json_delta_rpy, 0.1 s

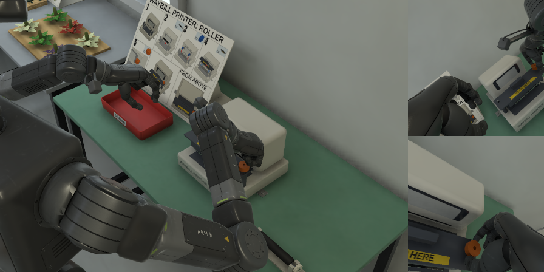R 513 -184 122, 0 1 -100, 85 -53 0, 14, tips 15 27 124, 15 69 125, 6 43 74, -10 40 66, -21 39 59. L 461 89 241, 25 -24 -94, -83 44 -34, 28, tips 15 -25 124, 23 -68 125, 7 -68 125, -10 -40 66, -21 -39 60. Base. Camera -303 -647 1052, 61 44 -66, 58 -81 -1

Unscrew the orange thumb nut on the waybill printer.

{"right": {"position": {"x": 0.0, "y": -0.1, "z": -0.4}, "rotation": {"roll": -0.1, "pitch": -0.1, "yaw": 6.5}, "grip": 0.08, "thumb": {"thumb_x": 1.7, "thumb_y": 7.2, "thumb_z": -1.9}, "index": {"index_x": 1.0, "index_y": -7.1, "index_z": -2.9}, "middle": {"middle_x": 0.1, "middle_y": -0.3, "middle_z": -1.0}, "ring": {"ring_x": 0.1, "ring_y": -0.3, "ring_z": -1.2}}, "left": {"position": {"x": -0.1, "y": 0.3, "z": 0.0}}}
